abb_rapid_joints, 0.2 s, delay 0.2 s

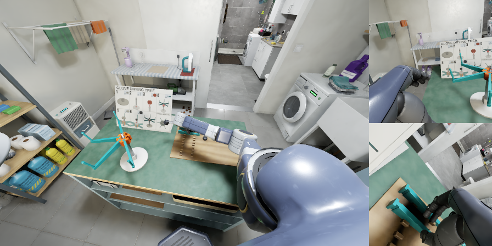R joints 43 59 -83 68 18 -79 65, 594 -361 910, -12 -21 -97, 78 -62 4, 21, tips 15 29 124, 24 65 125, 6 65 125, -10 40 66, -22 39 60. L joints 5 106 108 83 -56 -112 -87, 515 350 1169, 15 -58 -80, -92 21 -32, 96, tips 15 12 123, 21 -106 124, 4 -106 125, -13 -107 122, -28 -104 102. Torso joints 666. Base. Camera 106 -41 1532, 63 -36 -69, -50 -87 0
T_ROB_R: MoveAbsJ [43.2,59.2,-83.4,68.4,17.5,-79.4,65.1], vmax, fine, tool0;
T_ROB_R: g_MoveTo 21.1;
T_ROB_R: Set_thumb [14.8,28.7,124.3];
T_ROB_R: Set_index [24.1,65.1,125.5];
T_ROB_R: Set_middle [6.1,64.5,125.2];
T_ROB_R: Set_ring [-9.6,40.0,66.0];
T_ROB_R: Set_little [-21.6,39.2,59.5];
T_ROB_L: MoveAbsJ [5.3,106.0,107.8,83.0,-55.8,-112.3,-86.7], vmax, fine, tool0;
T_ROB_L: g_MoveTo 96.0;
T_ROB_L: Set_thumb [15.0,12.0,123.1];
T_ROB_L: Set_index [21.1,-105.7,124.2];
T_ROB_L: Set_middle [4.0,-106.3,125.3];
T_ROB_L: Set_ring [-12.5,-106.9,121.6];
T_ROB_L: Set_little [-28.1,-104.4,102.2];
Set_torso [665.7];
Set_base [0.0,0.0,0.0];

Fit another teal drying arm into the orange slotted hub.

T_ROB_R: MoveAbsJ [42.7,57.9,-83.8,67.1,16.0,-78.3,66.5], vmax, fine, tool0;
T_ROB_R: g_MoveTo 21.3;
T_ROB_R: Set_thumb [14.9,28.5,124.3];
T_ROB_R: Set_ring [-9.6,40.0,66.2];
T_ROB_R: Set_little [-21.1,39.1,59.5];
Set_base [0.1,0.0,0.0];
